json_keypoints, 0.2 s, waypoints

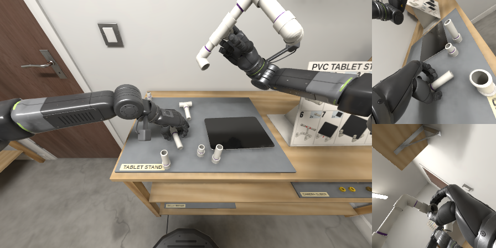R 562 -110 347, -61 68 40, 78 45 42, 19, tips 15 29 124, 23 63 125, 8 64 124, -11 43 56, -22 42 51. L 482 41 31, 11 -3 -99, -34 94 -6, 40, tips 15 -19 124, 24 -74 125, 7 -74 125, -10 -41 65, -21 -39 58. Base. Head 0 35. Camera 170 0 408, 71 0 -71, 0 -100 0
{"right": {"points": [635.3, -191.9, 299.6, 546.6, -118.7, 339.0, 577.3, -100.9, 355.6], "thumb": [15.3, 29.2, 123.8], "index": [22.6, 62.5, 124.6], "middle": [7.5, 64.3, 124.3], "ring": [-10.5, 42.8, 56.0], "little": [-22.2, 42.1, 50.9]}, "left": {"points": [469.0, 44.0, 150.4, 471.9, 68.4, 29.3, 492.1, 12.6, 33.1], "thumb": [15.3, -19.4, 124.2], "index": [23.9, -73.9, 125.1], "middle": [6.8, -74.0, 125.1], "ring": [-9.8, -41.4, 64.6], "little": [-21.5, -38.9, 58.4]}, "base": [0.0, 0.0, 0.000], "head": [0.000, 0.610]}

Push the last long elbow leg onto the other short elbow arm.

{"right": {"points": [627.4, -186.8, 309.0, 544.3, -108.6, 348.2, 562.4, -99.4, 360.8], "thumb": [19.6, 54.9, 114.0], "index": [21.4, 51.2, 121.0], "middle": [6.6, 52.6, 119.7], "ring": [-10.7, 43.0, 55.9], "little": [-21.8, 42.2, 50.9]}, "left": {"points": [466.2, 44.9, 172.4, 469.6, 68.8, 51.1, 489.8, 13.0, 55.3], "thumb": [15.4, -19.4, 124.3], "index": [23.9, -73.2, 125.0], "middle": [6.7, -73.6, 125.1], "ring": [-9.8, -40.4, 65.3], "little": [-21.5, -38.8, 60.1]}, "base": [0.1, 0.2, 0.000], "head": [-0.002, 0.611]}
